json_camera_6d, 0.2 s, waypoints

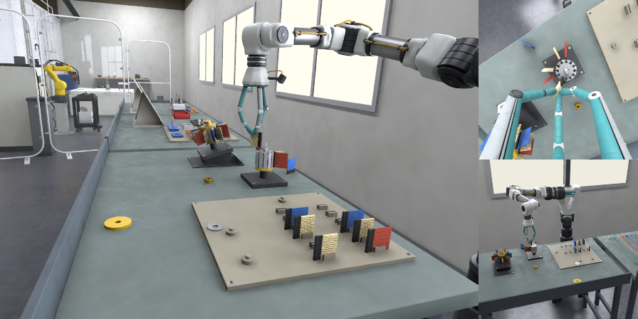R 47 -89 1056, -3 97 26, -68 17 -72, 0, tips 0 -10 198, 5 3 198, -3 3 198. Base. Camera 1179, 4 -97 -25
{"arm": {"position": [0.047, -0.089, 1.056], "rotation": [0.737, 0.195, -0.648, -0.676, 0.167, -0.718], "gripper": 0.000, "thumb": [0.000, -0.010, 0.198], "index": [0.005, 0.003, 0.198], "middle": [-0.003, 0.003, 0.198]}, "base": [0.000, 0.000, 0.000]}

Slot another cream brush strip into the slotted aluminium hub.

{"arm": {"position": [0.044, -0.087, 1.058], "rotation": [0.736, 0.196, -0.648, -0.676, 0.167, -0.718], "gripper": 0.013, "thumb": [0.000, 0.006, 0.192], "index": [-0.014, -0.008, 0.190], "middle": [0.015, -0.009, 0.189]}, "base": [0.000, 0.000, 0.000]}
